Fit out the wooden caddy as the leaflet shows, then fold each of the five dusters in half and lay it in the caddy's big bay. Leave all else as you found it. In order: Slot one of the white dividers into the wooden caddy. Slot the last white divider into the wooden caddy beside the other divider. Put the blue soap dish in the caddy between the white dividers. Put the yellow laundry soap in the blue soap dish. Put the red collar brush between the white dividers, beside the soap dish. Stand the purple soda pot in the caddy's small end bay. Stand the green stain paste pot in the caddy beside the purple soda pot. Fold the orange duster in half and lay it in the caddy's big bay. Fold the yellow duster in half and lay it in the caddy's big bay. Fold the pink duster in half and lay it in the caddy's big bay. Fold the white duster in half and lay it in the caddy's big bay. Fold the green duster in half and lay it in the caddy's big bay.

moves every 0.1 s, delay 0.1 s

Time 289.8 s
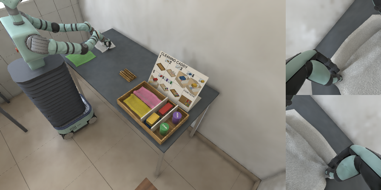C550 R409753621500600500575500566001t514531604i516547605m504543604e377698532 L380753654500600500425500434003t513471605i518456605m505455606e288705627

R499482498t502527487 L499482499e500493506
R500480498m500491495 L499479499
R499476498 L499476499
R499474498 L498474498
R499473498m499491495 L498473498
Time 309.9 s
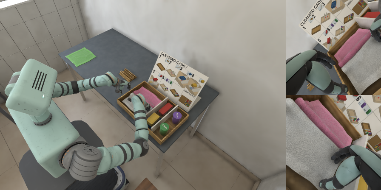C550 R498750418484597485572522566054t512506604i518573605m503572605e492706335 L465724446500600500426500432054t513494605i518427605m503427605e380709441

hold
R501498501
R502498502
R503498502
R503498502
R503498502
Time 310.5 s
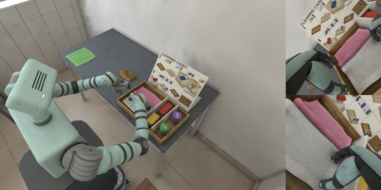C550 R500750420484597485572522566054t512506604i518573605m503573605e492705336 L465724446500600500426500432054t513494605i518427605m503427605e380709441

R502498502
R502499502
R502499501
hold
hold
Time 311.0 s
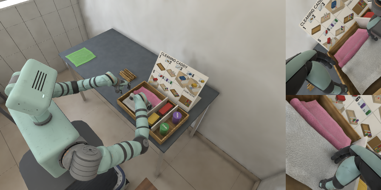C550 R501750421484597485572522566054t512506604i518573605m503573605e492704337 L465724446500600500426500432054t513494605i518427605m503427605e380709441

hold
R500495499
R500490499
R499486499
R499482499
R498480498501500499500
